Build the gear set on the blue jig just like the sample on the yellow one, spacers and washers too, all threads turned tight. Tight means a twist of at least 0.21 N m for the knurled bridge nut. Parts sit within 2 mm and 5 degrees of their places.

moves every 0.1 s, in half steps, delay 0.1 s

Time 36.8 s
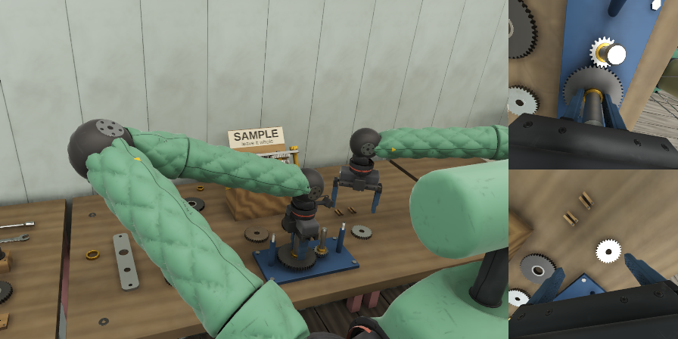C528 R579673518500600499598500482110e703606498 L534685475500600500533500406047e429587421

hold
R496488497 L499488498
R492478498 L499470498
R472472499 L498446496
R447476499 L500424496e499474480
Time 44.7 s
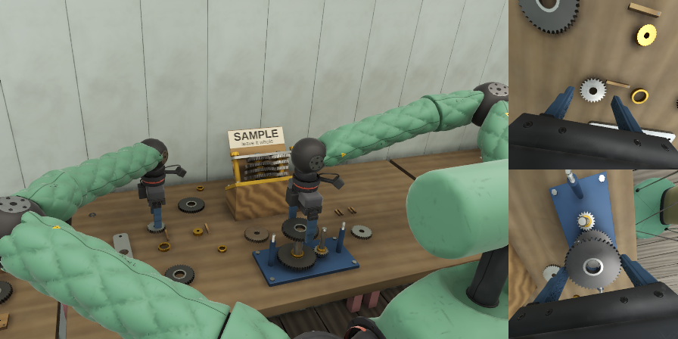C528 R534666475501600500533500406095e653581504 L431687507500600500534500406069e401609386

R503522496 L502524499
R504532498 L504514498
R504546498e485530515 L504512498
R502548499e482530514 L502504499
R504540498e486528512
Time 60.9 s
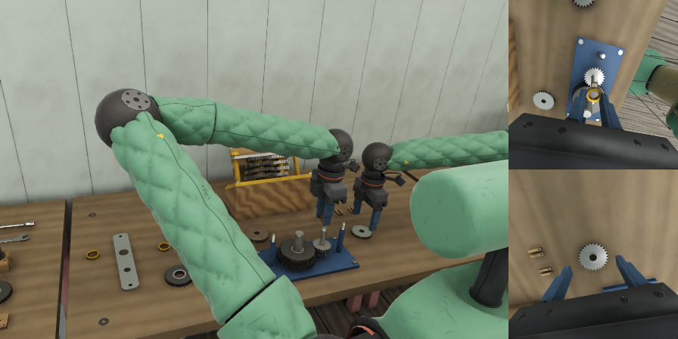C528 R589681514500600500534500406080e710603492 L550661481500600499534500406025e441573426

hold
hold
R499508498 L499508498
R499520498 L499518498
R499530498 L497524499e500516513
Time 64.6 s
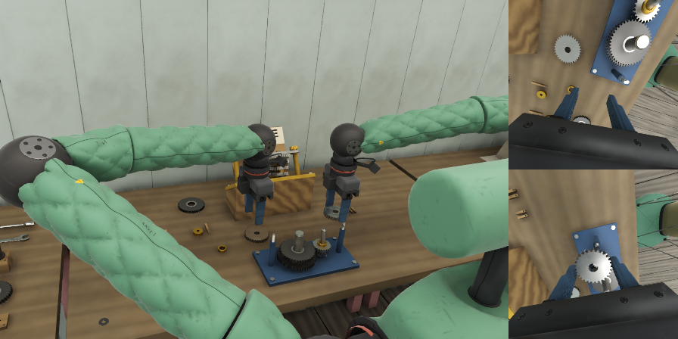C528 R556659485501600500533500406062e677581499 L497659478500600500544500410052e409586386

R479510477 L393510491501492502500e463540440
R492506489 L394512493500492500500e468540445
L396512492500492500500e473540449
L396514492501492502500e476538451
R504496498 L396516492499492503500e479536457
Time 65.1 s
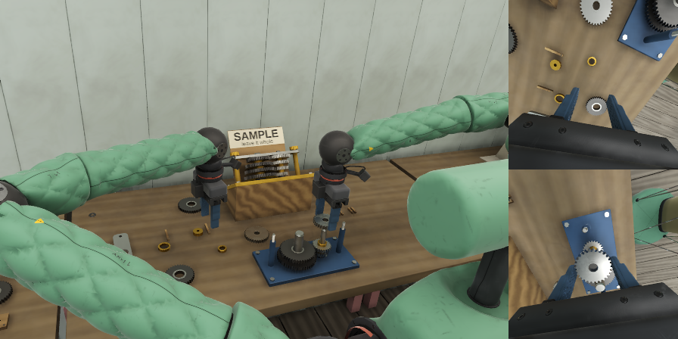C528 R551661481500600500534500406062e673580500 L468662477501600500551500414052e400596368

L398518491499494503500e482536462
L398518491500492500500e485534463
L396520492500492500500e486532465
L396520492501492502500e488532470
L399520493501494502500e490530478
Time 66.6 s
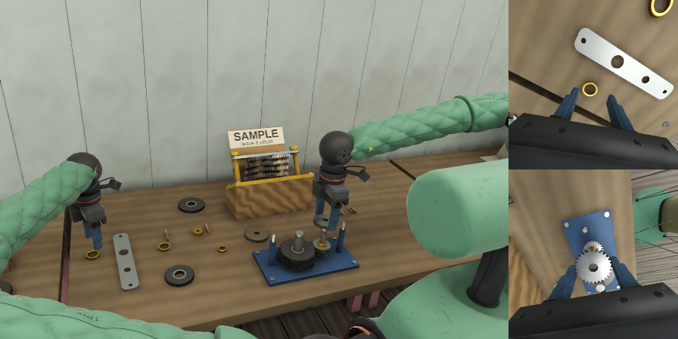C528 R551661481500600500534500406062e674580500 L395681473501600500564499423052e392616346

L497500499
hold
hold
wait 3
R504496500 L507494501
hold
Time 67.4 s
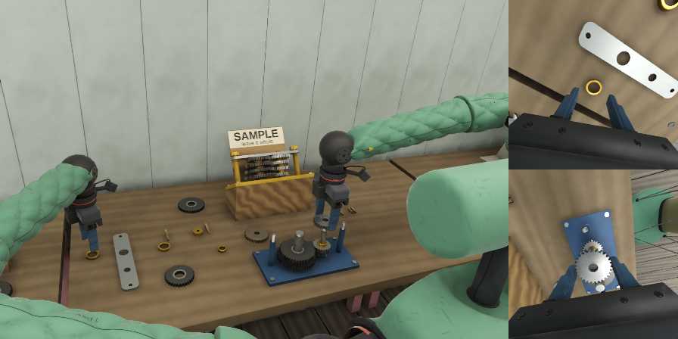C528 R551661481500600500534500406062e674580500 L394682473500600500563500423052e392616346

R504496500
hold
hold
R504508498 L501506497
R503518496 L503518496
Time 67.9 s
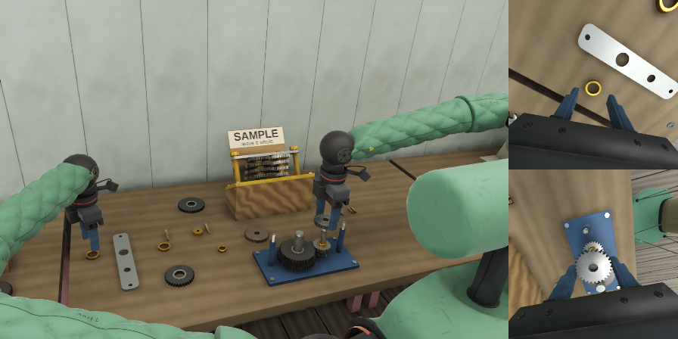C528 R552662482500600500534500406062e674581500 L394683473500600500563500423052e392616346

R503520496 L503528496e497522515
R502518499 L502532499e497524515
R502518499 L501530497
R504518498 L504522498
R504526498 L504514498
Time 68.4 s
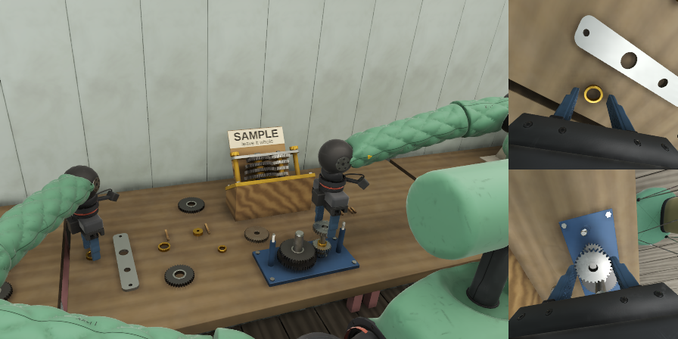C528 R552668481500600500534500406062e673584502 L394691473500600500563500423052e391620346

R504536498 L504508498
R504536498e482518512
R504528498
R504518498
R504512498
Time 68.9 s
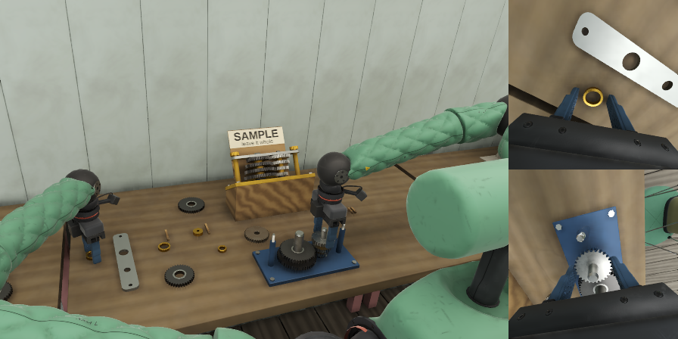C528 R552677481500600500534500406062e671587504 L394692473500600500563500423052e391620346

L502496499
hold
hold
R504502498500500500513 L502496499500500500460
L502496499500500500460
R502500499 L502496499500500500460
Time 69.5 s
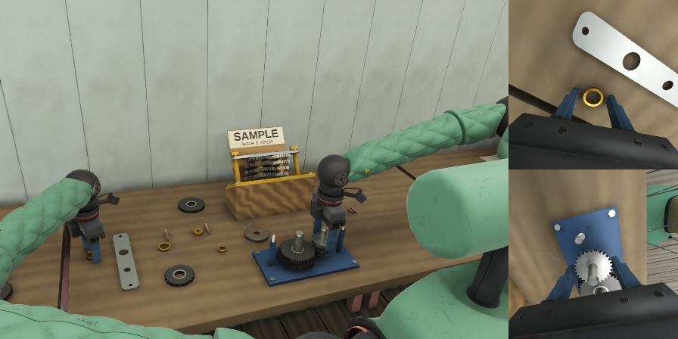C528 R552678481500600500533500406075e671588504 L394692473501600500563500423046e391621347

L504496498500500500460
L504496498501500502490
L502496499501500502490
R506490499 L504486498500500500490
R513474500 L511470499
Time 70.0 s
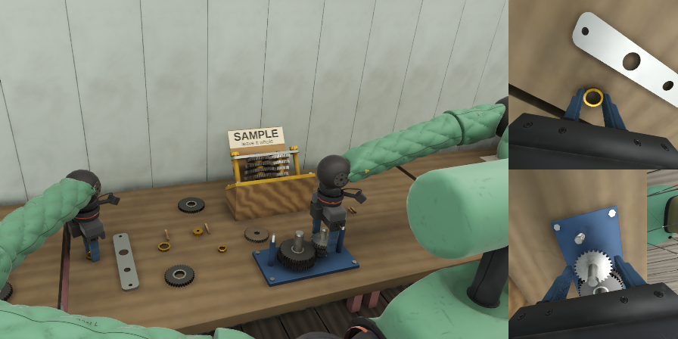C528 R552678481500600500533500406075e671588504 L394692473500600500563500423033e391621346

R533462507 L530452500
R563458521e566498478 L557438501500502500500
R582466535e588508473 L581436500498504501500
R587476553e589522475 L596444501498506501500e508474528
R581488570500500500516e579530478 L601452503500508500500e507472530
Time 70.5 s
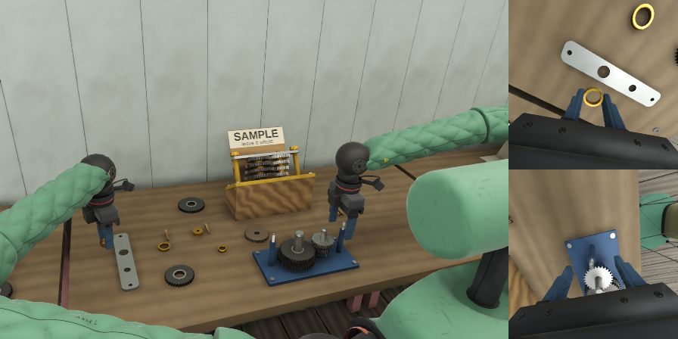C528 R565669487500600500533500406075e686587499 L407680472500600500562500422033e392618347

R568498584 L604458503500508500500e506474533
R550504589 L606464502499508498500e506476537
R533506587 L606468502499508498500e507478544
R517508575 L606470502499508498500e508474545
R508510562 L609472501499508498500e510470549
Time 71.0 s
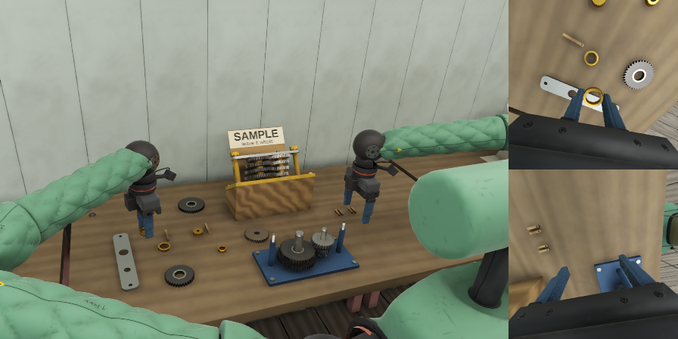C528 R579670509500600499534499406091e703594494 L435670473500600500556500417033e393611353

R503510544502500499500 L609472501500508500500e513468554
R503510526 L609472501502508499500e517466557
R501506511 L610474502502510499500
L610476502500510500500
R502498499 L609480501499508498500e524468571
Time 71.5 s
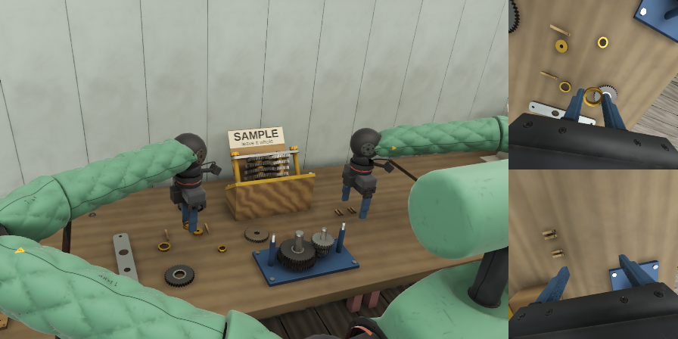C528 R580673518500600500534500406091e702596495 L466664474499600500548500412033e398601368

L610480502499508498500e528464573
R502498499 L607480501499510498500e531466574
L612482501500510500500e537464582
L612484501502508499500e539468581
L612484501502508499500e545468585
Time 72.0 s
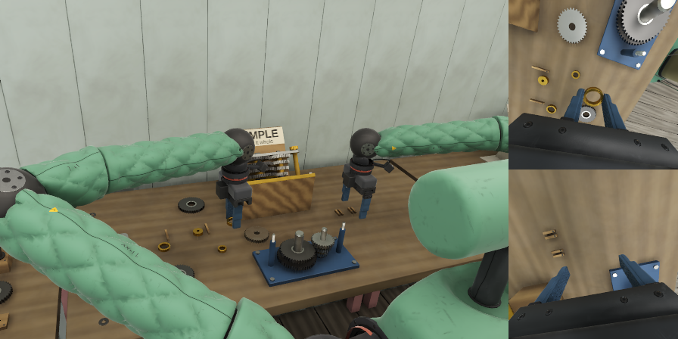C528 R580673518500600500534500406091e702596495 L495660474499600500541500409033e407591386

L609486501499508498500e547470584
L609490501499508498500e552472585
L603494502500506500500e553476583
L598496502502506499500e553480578
L584502500e548488569
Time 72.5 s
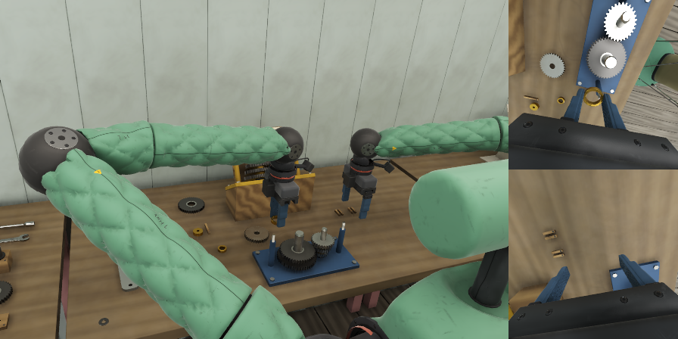C528 R580673518500600500534500406091e702596495 L521658475499600500536500407033e417583402

L565508499501504497500e539496556
L545512499
L521512498
L510510497500500500500
hold
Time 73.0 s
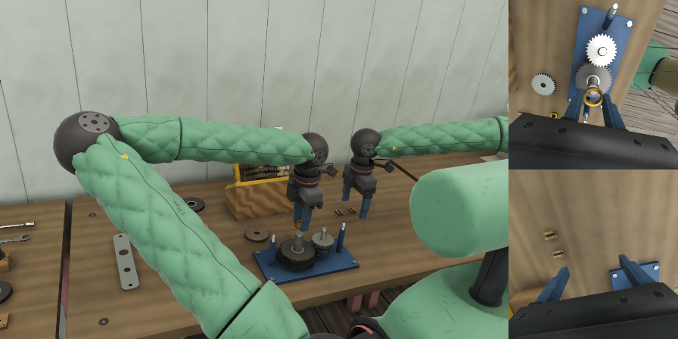C528 R580673518500600500534500406091e702596495 L534661475500600500534500406033e427580414

hold
hold
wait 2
R496496497 L495498496
R495496496 L494498497
hold
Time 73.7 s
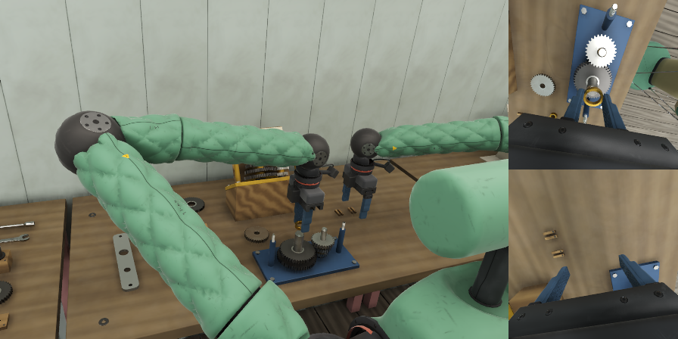C528 R580673518500600500534500406091e702596495 L534661475500600500534500406033e426581414

L498498496
hold
hold
L499504498
L500516500
L500522500
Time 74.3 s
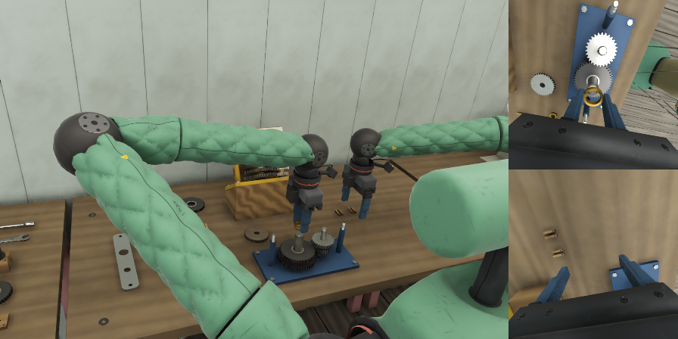C528 R580673518500600500534500406091e702596495 L534662475500600500534500406033e426581415

L499522498
L501520497
L501522497e503514514
L498532496e501518515
L498544496e500526518
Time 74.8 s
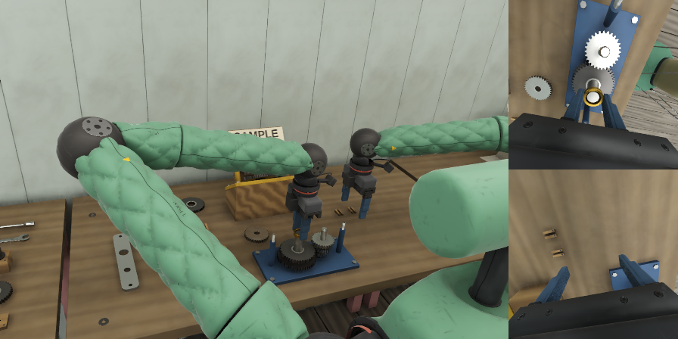C528 R580673518500600500534500406091e702596495 L534669475500600500534500406033e426584417

L499544498e500528521
L499538498e500526518
L499526498e501520515
L500516496
L498506496
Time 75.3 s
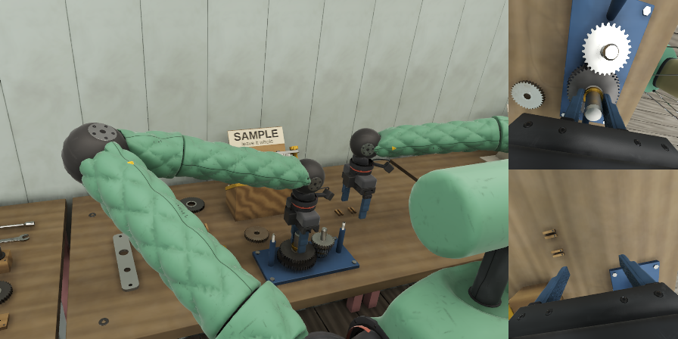C528 R580673518500600500534500406091e702596495 L534679475500600500534500406033e427588420

hold
hold
L499500498500500500514
hold
hold
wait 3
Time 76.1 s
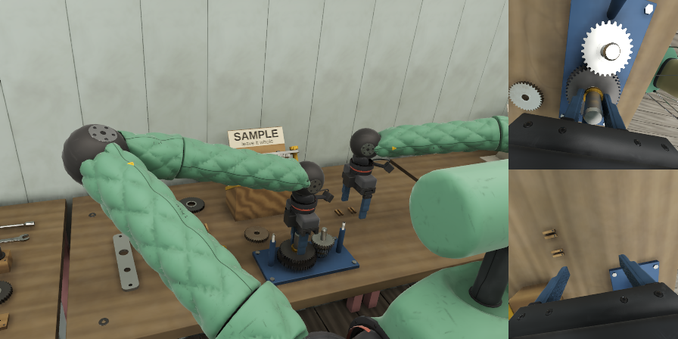C528 R580673518500600500534500406091e702596495 L534680475500600500534500406033e426589420

hold
hold
hold
L499484498
L499466498
L492438498
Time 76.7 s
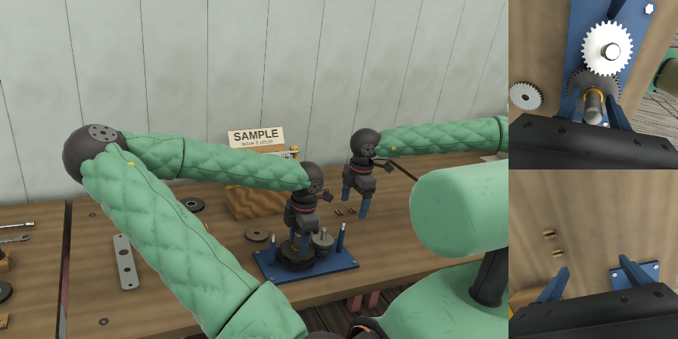C528 R579673518500600500534500406091e702596495 L534678475500600500534500406047e426588419

L484416500e493472470
L468414504e485474460
L449426507500500500496e476490456
L427456512e464512454
L406484516e456528451
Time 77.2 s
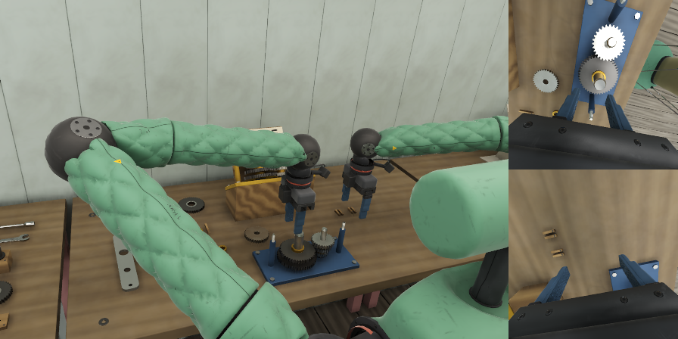C528 R580673518500600500534500406091e702596495 L525659477500600500534500406047e420583406

L402514516e457538457
L402532516e459544461
L404544515e461550466
L406554514e462554468
L417554515e473546478
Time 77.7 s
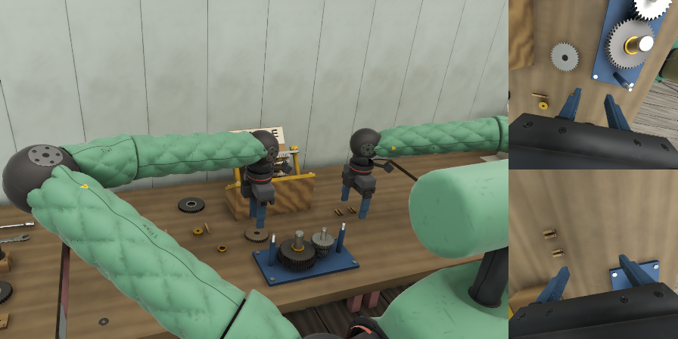C528 R579673518500600500534500406091e702596495 L500666482501600499534499406043e409594394

L427554512e477542483
L441546509e483536489
L456538507e489530497
L471530504e494522501
L485520501
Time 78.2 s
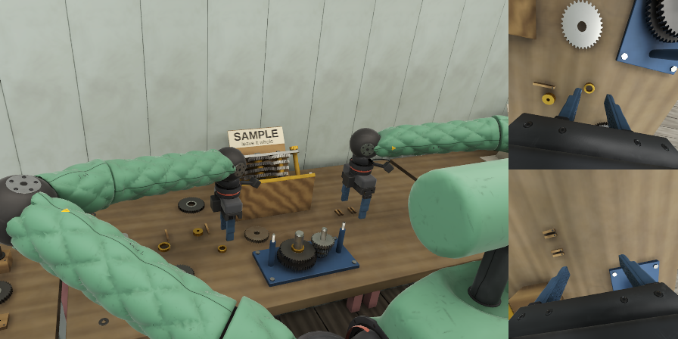C528 R579673518500600500534500406091e702596495 L483680485500600499534499406043e404602389

L496510500
L499502498
hold
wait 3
L502498499
L504498500
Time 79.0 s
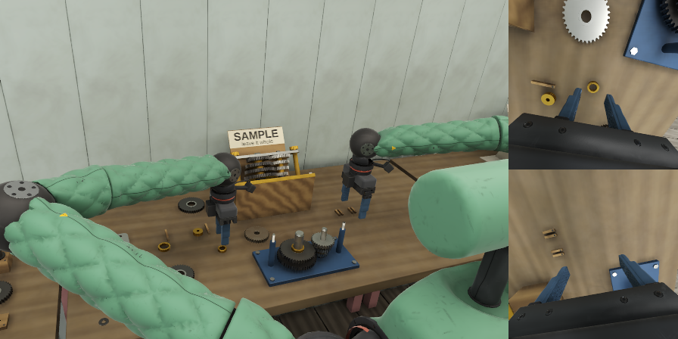C528 R579673518500600500534500406091e702596495 L482682485500600500534500406043e404602389

hold
L502496499
hold
hold
L501508497
L501520497
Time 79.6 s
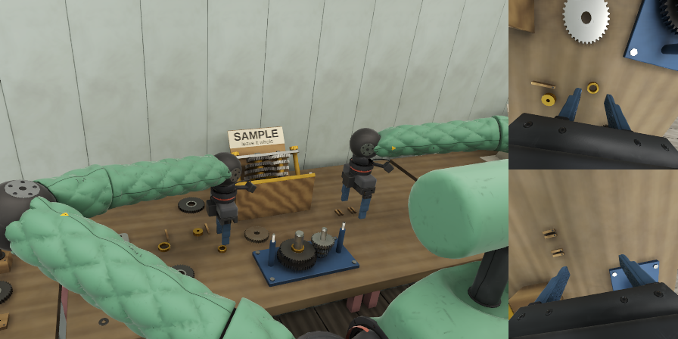C528 R579673518500600500534500406091e702596495 L482683486500600500534500406043e404603389

L499530498
L500532500
L502528499e502514517
L501524497e504508516
L501514497
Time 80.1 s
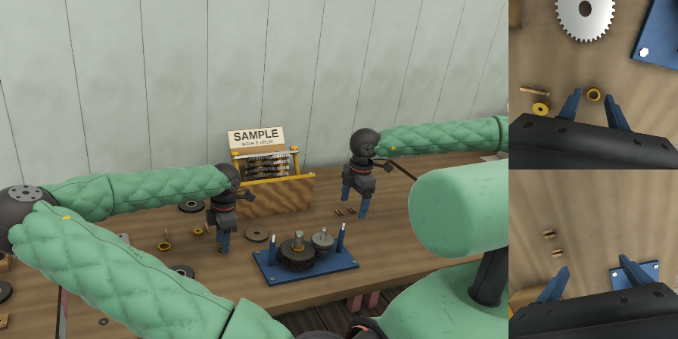C528 R579673518500600500534500406091e702596495 L482691486500600500534500406043e403606391

L502508499
hold
hold
L501496497500500500460
L501498497500500500460
L501498497500500500460
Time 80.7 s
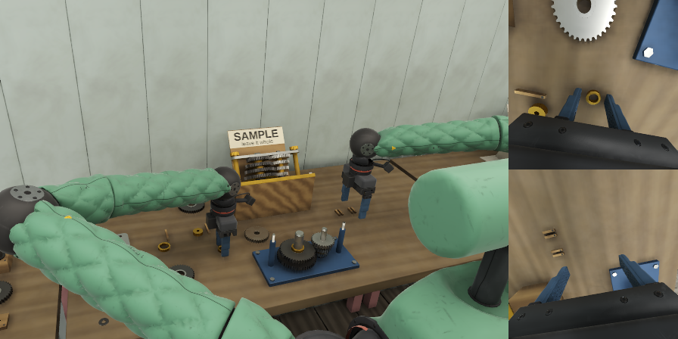C528 R579673518500600500534500406091e702596495 L482692486500600500534500406043e403606391

L502498499500500500460
hold
hold
L501494497
L504480498
L508462498
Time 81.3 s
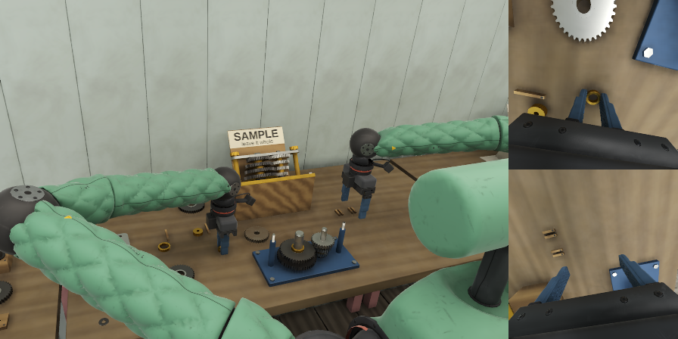C528 R579673518500600500534500406091e702596495 L482692486500600499534499406024e404606391

L526442497
L546428496e519466522
L565426495e528458535
R502498499 L577430495e533460544
L588440494e537462553
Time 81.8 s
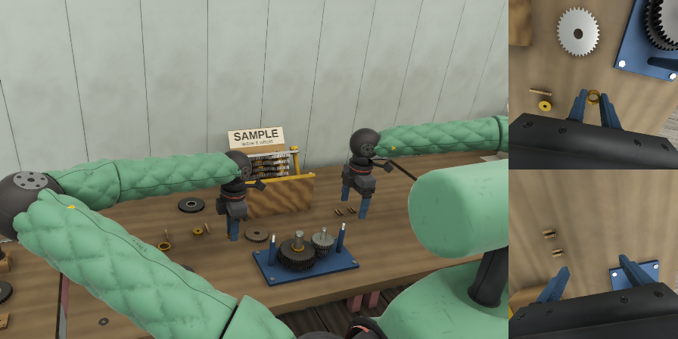C528 R579673518500600500534500406091e702596495 L491678485500600500534500406024e407599394

L592448494e542464557
L595454495e545466560
L596458494e548468560
L598462493e551470561
L598464493e554470562
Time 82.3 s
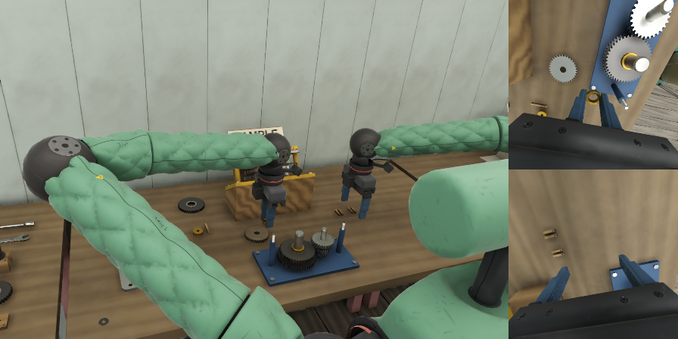C528 R579673518500600500534500406091e702596495 L515665484500600499534500406024e418588406

L598468493e556472563
L598474493e562476564
L589484493e557484560
L579492494e552490554
L564502493e543496547
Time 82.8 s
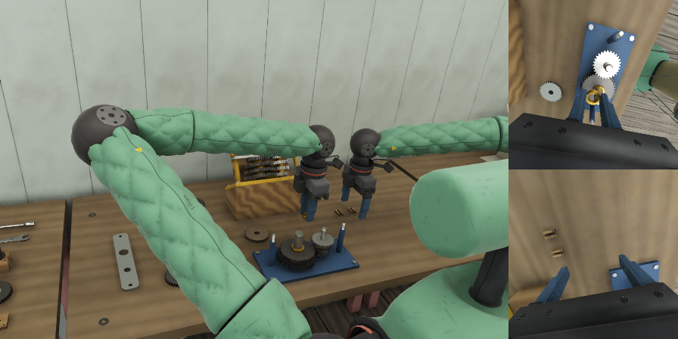C528 R580673518500600500534500406091e702596495 L540658482500600499534500406024e433578421

L546510493
L527514495
L512514496
hold
hold
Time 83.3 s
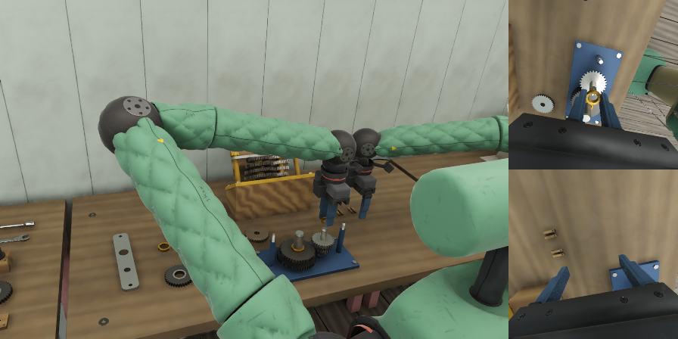C528 R579673518500600500534500406091e702596495 L552662481500600499534499406024e441578429

hold
hold
hold
L496498497
hold
hold
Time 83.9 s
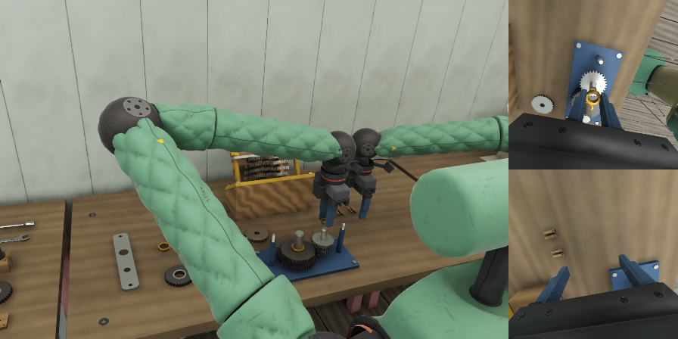C528 R580673518500600500534500406091e702596495 L551662481500600499534499406024e441578429

hold
L501508497
L501518497
L499522498
L499522498
L498524496e504514512
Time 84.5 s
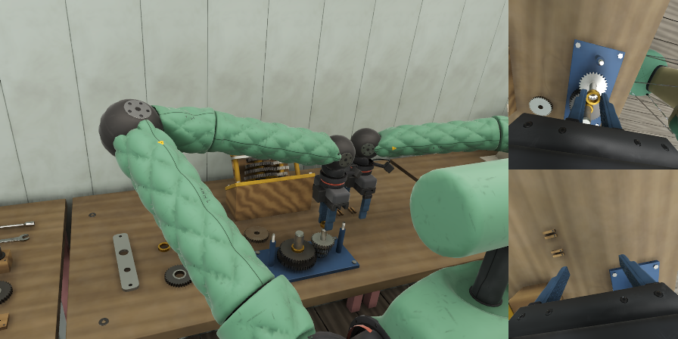C528 R580673518500600500534500406091e702596495 L552665481500600499534499406024e441579430

L498526496
L498528496
L498532496
L498526496
L498516496
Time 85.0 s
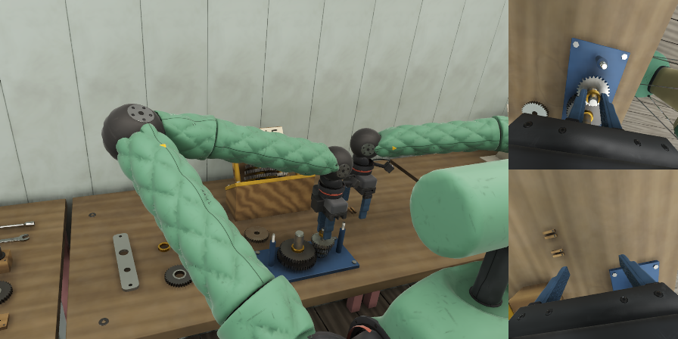C528 R580673518500600500534500406091e702596495 L552674481500600499534499406024e441583432

L500506496
hold
hold
L498498496500500500514
hold
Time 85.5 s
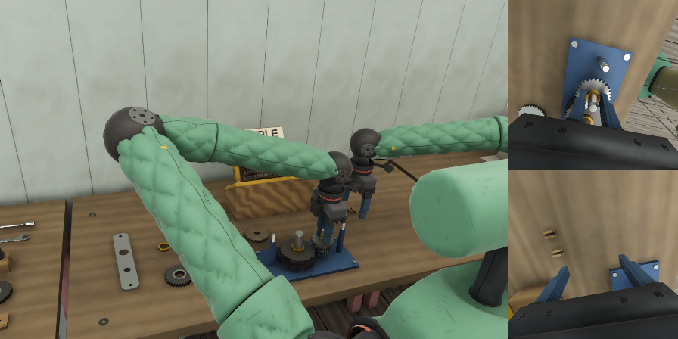C528 R579673518500600500534500406091e702596495 L552675481500600500534500406024e441584433

hold
hold
L499494498
L497480499
L491462500
L470442503e480486472
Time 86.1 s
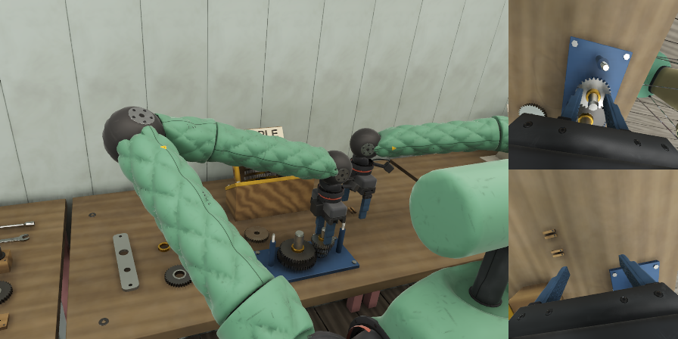C528 R579673518500600500534500406091e702596495 L551674481500600499534499406038e441583432

L447432508e467486456
L424436516e454496448
L408452522e450512449
L400466529e449518452
L400478533e455524458
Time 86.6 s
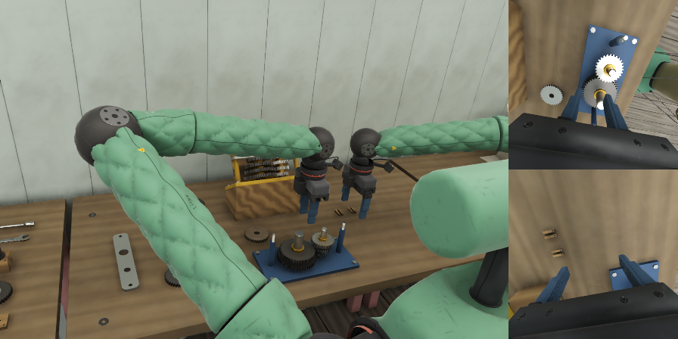C528 R579673518500600500534500406091e702596495 L534659486500600500534499406038e428581417

L402486537e461526466
L402490541e464530471
L398494543e470530478
L401498544e474528482
L405502546e481528490
